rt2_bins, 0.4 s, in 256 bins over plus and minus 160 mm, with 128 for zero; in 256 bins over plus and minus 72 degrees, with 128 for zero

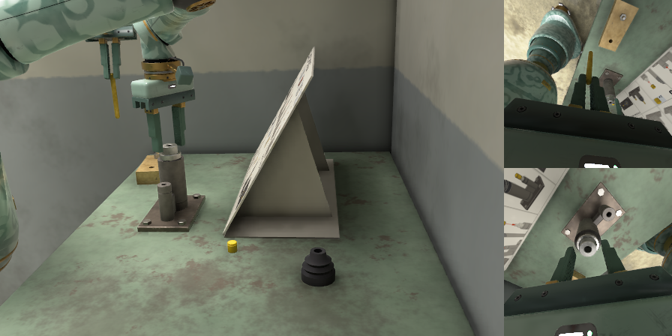R 423 -112 141, -1 -1 -100, -97 -23 1, 44. L 422 127 248, -15 -22 -97, 83 -55 0, 9. Base. Camera -6 -985 400, 55 78 -31, 81 -59 -5

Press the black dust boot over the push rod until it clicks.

0 126 81 144 128 128 134 153 128 106 154 128 128 128 255 128 128 128
